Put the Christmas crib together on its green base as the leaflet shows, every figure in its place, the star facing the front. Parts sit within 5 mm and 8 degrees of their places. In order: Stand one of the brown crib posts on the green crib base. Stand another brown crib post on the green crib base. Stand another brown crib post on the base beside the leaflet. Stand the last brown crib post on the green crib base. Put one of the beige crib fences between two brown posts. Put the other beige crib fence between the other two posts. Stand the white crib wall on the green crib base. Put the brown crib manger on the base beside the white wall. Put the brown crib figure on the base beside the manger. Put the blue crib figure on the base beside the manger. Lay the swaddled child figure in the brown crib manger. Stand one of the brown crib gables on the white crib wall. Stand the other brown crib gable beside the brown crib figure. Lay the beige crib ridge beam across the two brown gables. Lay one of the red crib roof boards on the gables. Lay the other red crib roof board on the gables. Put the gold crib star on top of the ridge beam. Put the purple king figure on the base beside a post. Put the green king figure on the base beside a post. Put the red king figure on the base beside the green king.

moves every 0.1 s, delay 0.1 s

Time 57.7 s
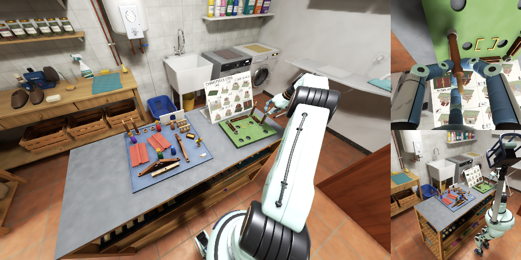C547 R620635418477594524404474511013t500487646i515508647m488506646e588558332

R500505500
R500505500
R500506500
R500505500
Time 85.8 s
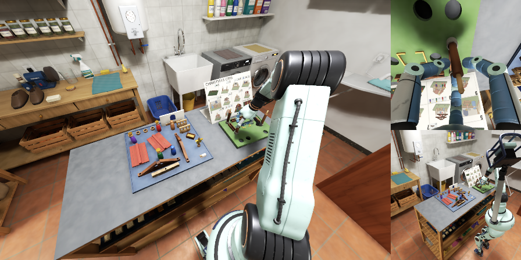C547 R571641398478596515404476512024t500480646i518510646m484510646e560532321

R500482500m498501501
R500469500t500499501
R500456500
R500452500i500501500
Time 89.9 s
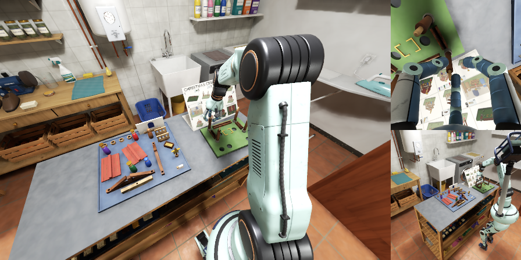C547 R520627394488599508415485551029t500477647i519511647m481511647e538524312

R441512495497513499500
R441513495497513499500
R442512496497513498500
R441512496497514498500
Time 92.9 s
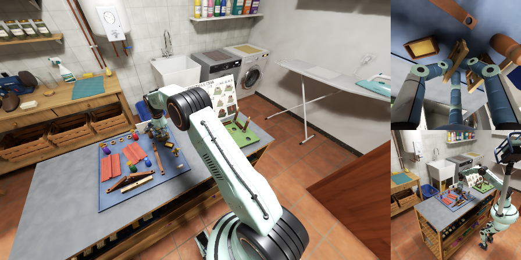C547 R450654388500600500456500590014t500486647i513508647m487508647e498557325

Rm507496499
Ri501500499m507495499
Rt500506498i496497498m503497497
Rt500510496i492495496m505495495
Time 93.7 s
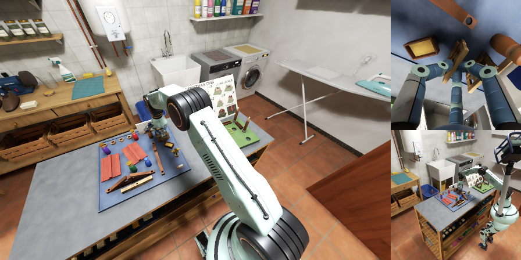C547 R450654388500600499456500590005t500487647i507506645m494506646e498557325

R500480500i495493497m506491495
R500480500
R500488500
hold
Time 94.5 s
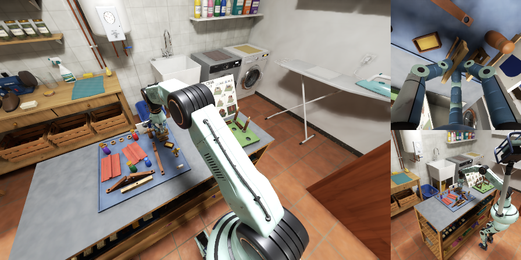C547 R450646388500600500456500590005t500486647i507505645m493505646e499553323

R500471500
R500456500
R503446501500499500500
R515450503499495499500
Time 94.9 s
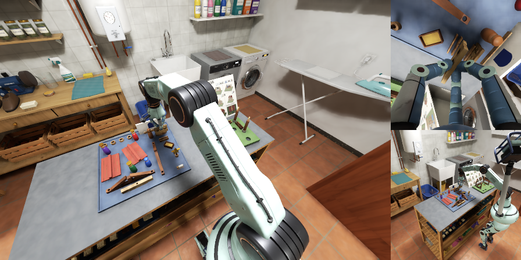C547 R450633388500600500456500590005t500485647i507505645m493505646e501549321

R531459506499489499500
R546475510499484499500
R556489511499481499500t500511495i498493497m504492496
R561495512499479498500
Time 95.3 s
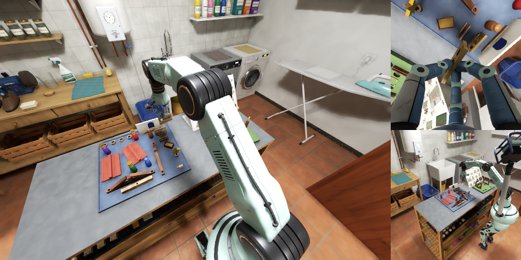C547 R462616390500600499443501582005t500485647i507505645m493504646e509540319

R560496512500479498500
R560496512500480498500
R561496512499480498500i493496496m508494495
R561495513499479498500
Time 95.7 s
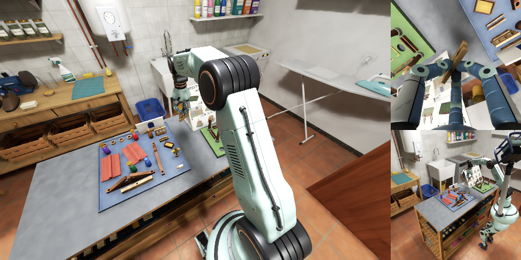C547 R488614395502600499420502560005t500485647i507504645m493504646e521533318

R561496513499479498500
R560495513499479498500
R560496512499479498500
R560496512499479498500
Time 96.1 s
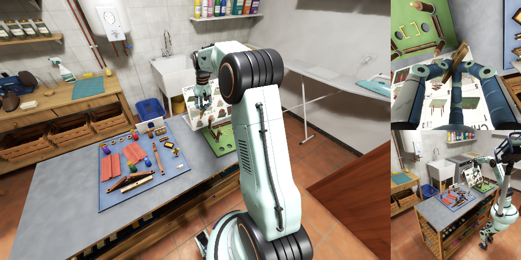C547 R515612401504600499405504532005t500486647i507506645m494505646e531531319

R559496512498479498500t500510496i494494496
R560496512498479498500
R561496512499479498500
R561495513499479499500
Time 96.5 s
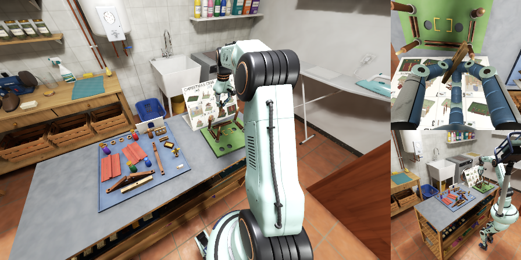C547 R541610406506600498400506501005t500486648i507505645m494505646e541533322

R560496512498479499500
R559501512498480498500
R554509511499482498500
R535529508499488499500
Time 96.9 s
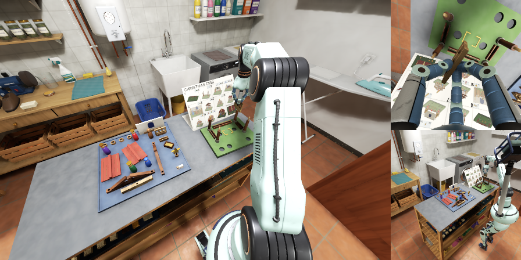C547 R568609412508600497405507469005t500486648i507505645m494505646e552538328

R515549503500494499500
R503559501
R499556500
R499545500
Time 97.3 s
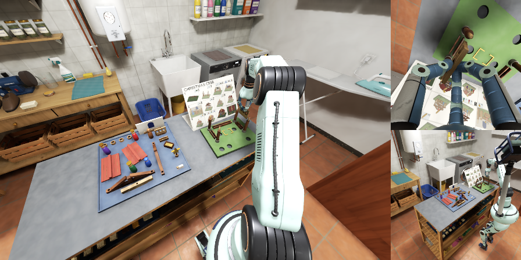C547 R578628414509600497410507458005t500486648i507505645m494505646e557545333

R500533500
R500517500
hold
Rt500510495i494493496m507492495
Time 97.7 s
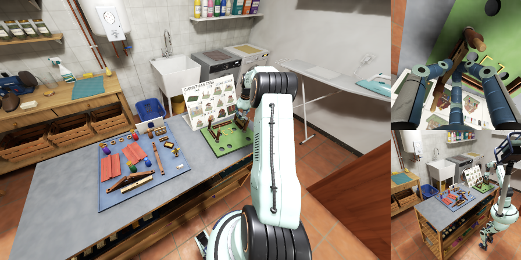C547 R578642414509600498409507458005t500486648i507505645m494505646e557549336

R500500499
hold
R500500500i493495496m508494495
R500501500501500499500
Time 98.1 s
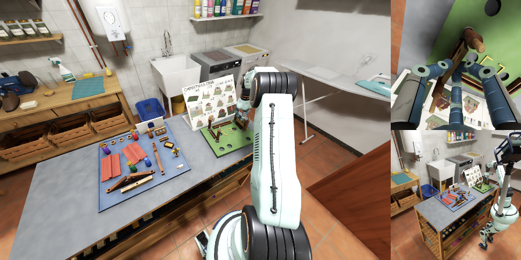C547 R578643414509600498409508458005t500486648i507505645m494505646e557549336

R500503500502501499500
R499505500503501499500
R499506500
R500506500501500499500
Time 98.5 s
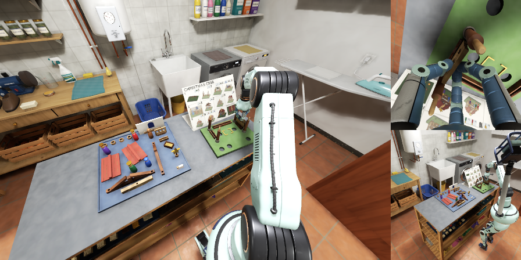C547 R578644414510599501409510459005t500486647i507506645m494506646e556548335

R500506500
R500505500
R500505500
R500506500
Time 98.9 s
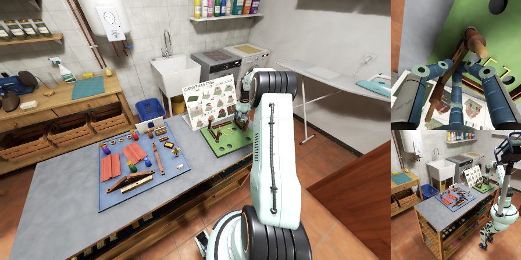C547 R578646414511599501409511459005t500486647i507506645m494506646e556548336

R500506500
R500505500
R500505500
R500505500
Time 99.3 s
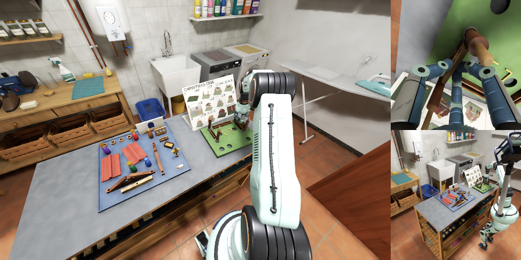C547 R578649414511599501409511459005t500486647i507506645m494506646e556549336

hold
hold
Rt500508496i494494496m507493495
Rt500504498i497497498m503497498
Rt500499500i501500500m499500500
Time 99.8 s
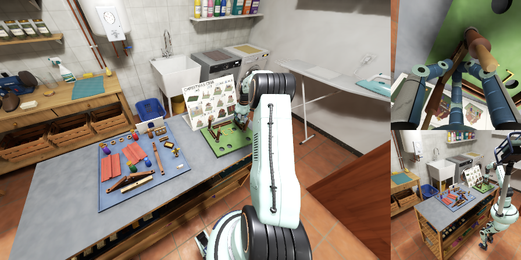C547 R578650414511599501409511459005t500486647i507506645m494506646e556550337

Rt500498500i502502500m498502500
Rt500496500i504502500m496502500
R500501500t500490499i511506500m487506500
Rt500492499i510505501
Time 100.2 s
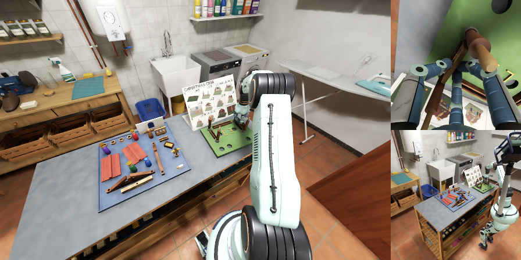C547 R578650414511599501409511459010t500483648i509507645m492507646e556550337

Rt500497499i508503501m492504500
R500499500m497501500
R500491500
R500478500
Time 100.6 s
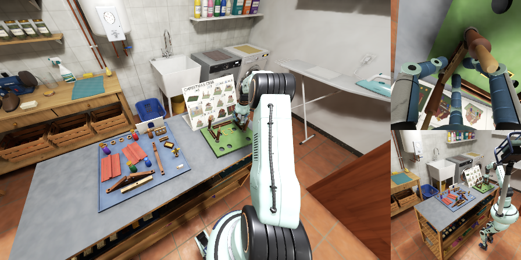C547 R578650414511599501409511459029t500476647i518511646m481512646e556550337

R499463500
R498450500500501500500
R485449498501505500500
R468456497501510501500
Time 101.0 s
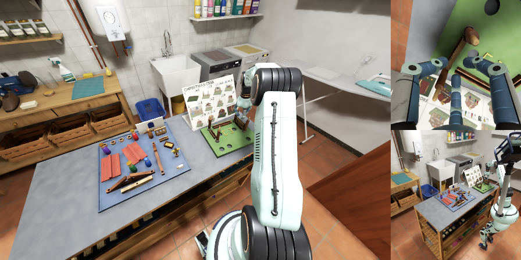C547 R578635414511599502409511460029t500477647i519511646m481512646e555544333

R453472495501515502500
R443488495502518502500
R440500494502519502500
R439502494502520502500
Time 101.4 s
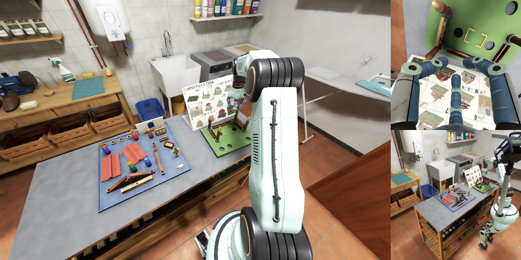C547 R559622412510599502403510480029t500477647i519511646m481512646e547537327

R438502495502520503500
R439502495502519503500
R438502494502520503500
R439502494502520503500
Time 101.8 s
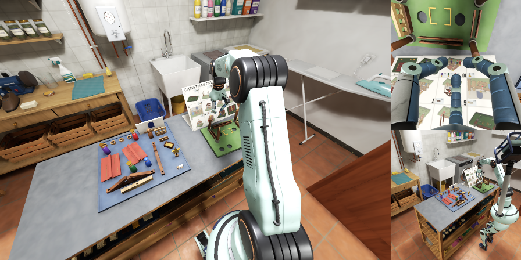C547 R532623409508600503401508510029t500477647i519511646m481512646e536536325

R439502494502520503500
R439502494502519503500
R439502495502519503500
R439502494501520503500
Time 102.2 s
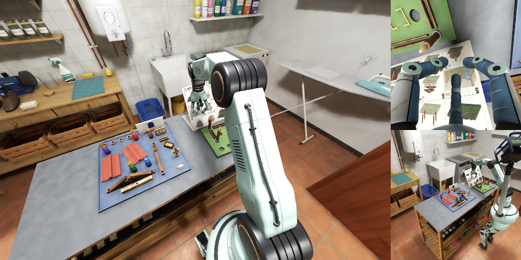C547 R504624407506600504408504539029t500477647i519511646m481512646e525538324

R439502494501520503500
R439502494501519503500
R438502495502520503500
R440503495502520503500
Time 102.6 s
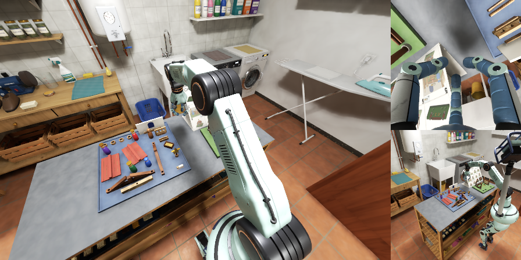C547 R477624404504600504424500565029t500477647i519511646m481512646e513545325

R439507494501519503500
R442513495501518503500
R454528496501515503500
R471543498501510502500
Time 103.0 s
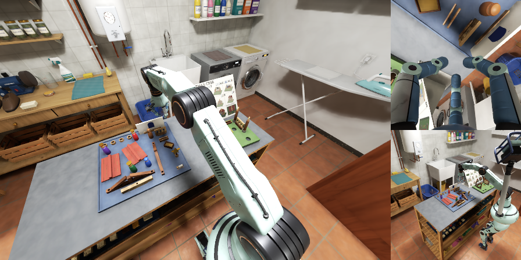C547 R451627402503600505446497584029t500477647i519511646m481512646e499559328

R485544499
R495536500500501501500
R500521500
R501508500
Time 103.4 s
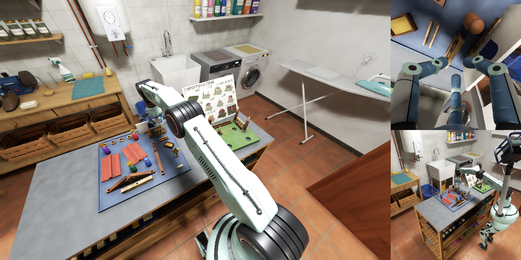C547 R443645401502600506454496589029t500477647i519511646m481512646e494570329

hold
R500500500
hold
R500506500
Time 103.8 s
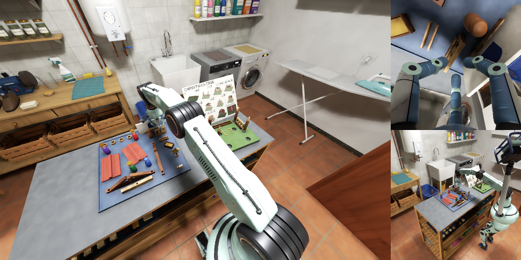C547 R443647401501600506454496589029t500477647i519511646m481512646e494570329

R500514500501501500500
R500518501
R500516500
R501510500
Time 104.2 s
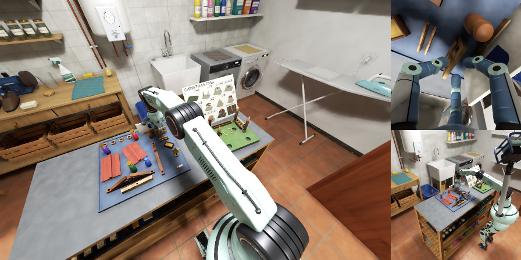C547 R443653401502600506455495589029t500477647i519511646m481512646e494572330

R500504500
hold
R500500500
Rt500502500i499499500m501499500
Rt500505500i496498500m503498500
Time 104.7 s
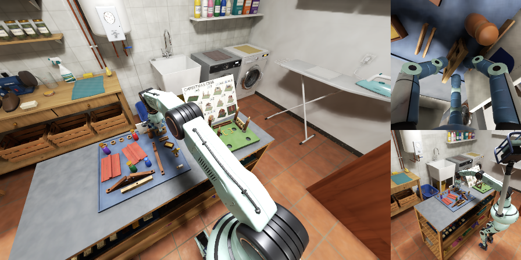C547 R443654401501600507455495589029t500477647i519511646m481512646e493572330

hold
Rt500505500i496498500m504498500
Rt500505500i496498500m504498500
Rt500505500i496498500m504498500
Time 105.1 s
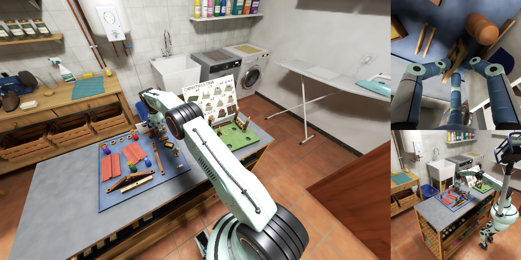C547 R443654401501600507455495589019t500483647i515509646m484509646e494572330

Rt500505500i496497500m504497500
Rt500501500i496497500m504497500
Rt500499500i501500500m504497500
Rm505497500
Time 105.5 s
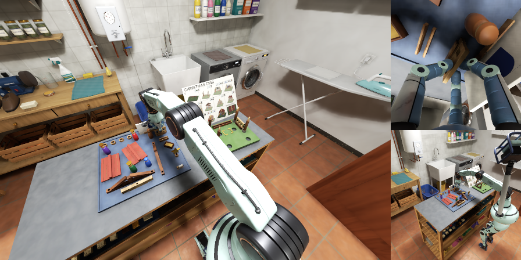C547 R443654401501600507455495589012t500485647i511507647m488507647e494572330

Rm505497499
Rm505496499
Rm505496499
Rt500505498i496497498m504497497
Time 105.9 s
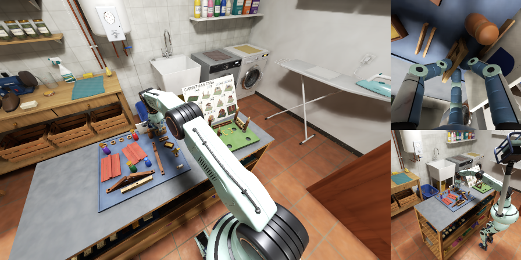C547 R443654401501600507455495589011t500484647i513508647m492505647e494572330

Rt500508497i492495496m507495495
Rt500510496i490494495m508494494
Rt500509496
R500494500i495496497m507493495
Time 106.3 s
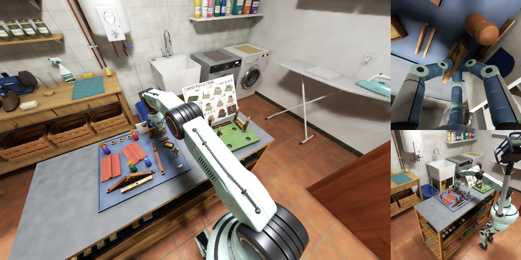C547 R443654401501600507455495589005t500486647i508506645m495505646e494572330

R500487500
R500481500
R500479500
R500485500
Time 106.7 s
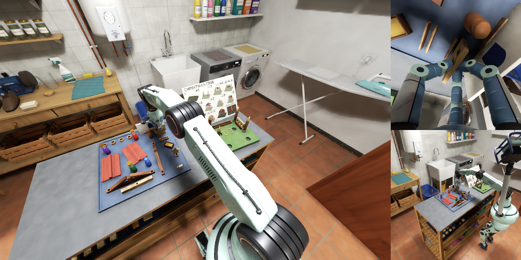C547 R443649401501600507455495589005t500486647i508506645m495505646e494570329

hold
hold
R514494499500493500500
R530487497499485500500
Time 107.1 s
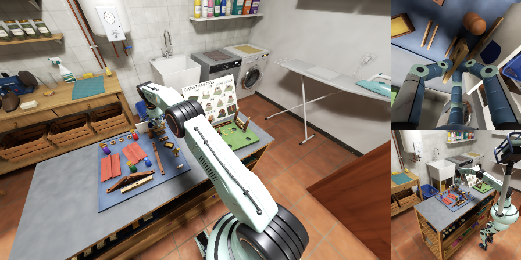C547 R443646401501600507455495589005t500486647i508506645m495505646e494569329

R545480496499479499500t500509496i496495498m506492495
R553477495499475498500
R558474494499472498500
R559474494499471498500
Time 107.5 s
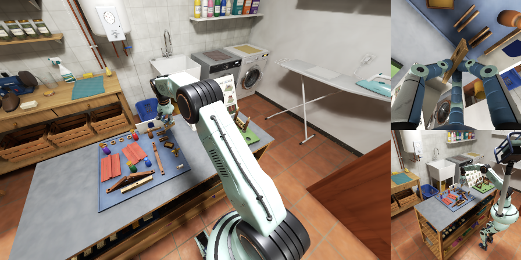C547 R460638399500600506431496572005t500486647i508505645m495505646e505551326

R558475494499471498500
R559475494498471498500
R560474495498471498500
R558474495499471498500
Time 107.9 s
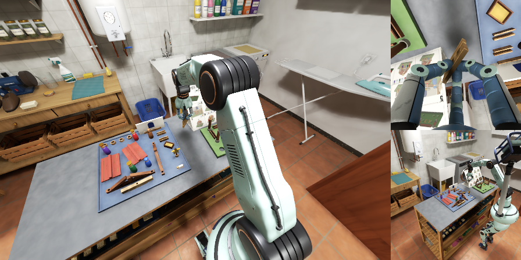C547 R490626396499600505405498530005t500486647i508505645m495505646e520535319

R558474495499471498500
R558475495499471498500
R560476495499471499500
R557482495499472499500
